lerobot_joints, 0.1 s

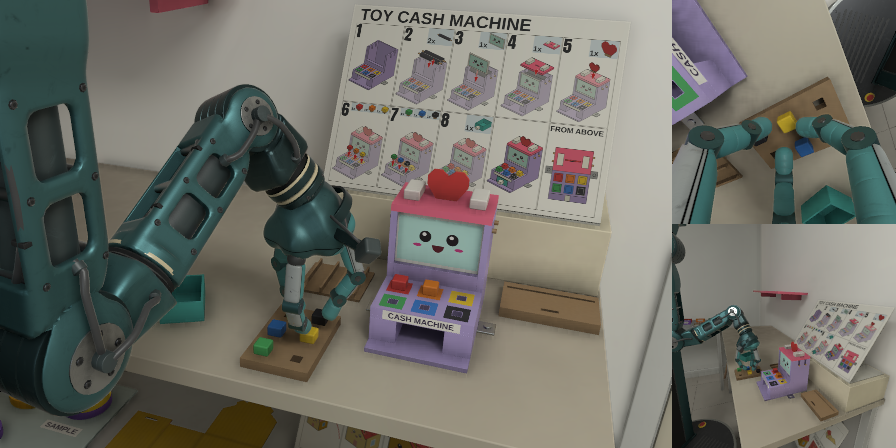R joints -32 -8 130 -30 -91 -137, 349 104 51, 4 4 -100, -94 33 -3, 28, tips 0 -22 153, 19 11 152, -19 11 153. Torso joints 662. Base. Camera 31 -450 456, 49 77 -42, 85 -52 3
{"j1.pos": -31.7, "j2.pos": -8.4, "j3.pos": 129.8, "j4.pos": -29.6, "j5.pos": -90.6, "j6.pos": -136.5, "grip.pos": 19, "thumb_x.pos": 0.0, "thumb_y.pos": -22.1, "thumb_z.pos": 152.6, "index_x.pos": 19.2, "index_y.pos": 11.1, "index_z.pos": 152.3, "middle_x.pos": -19.0, "middle_y.pos": 11.0, "middle_z.pos": 152.6, "t1.pos": 661.6, "forward.pos": 0.0, "left.pos": 0.0, "turn_left.pos": 0.0}

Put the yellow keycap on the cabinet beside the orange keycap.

{"j1.pos": -31.7, "j2.pos": -8.9, "j3.pos": 128.3, "j4.pos": -29.7, "j5.pos": -89.0, "j6.pos": -135.4, "grip.pos": 19, "thumb_x.pos": 0.0, "thumb_y.pos": -21.8, "thumb_z.pos": 152.8, "index_x.pos": 19.1, "index_y.pos": 10.5, "index_z.pos": 152.4, "middle_x.pos": -18.9, "middle_y.pos": 11.0, "middle_z.pos": 152.8, "t1.pos": 661.6, "forward.pos": 0.0, "left.pos": 0.0, "turn_left.pos": 0.0}
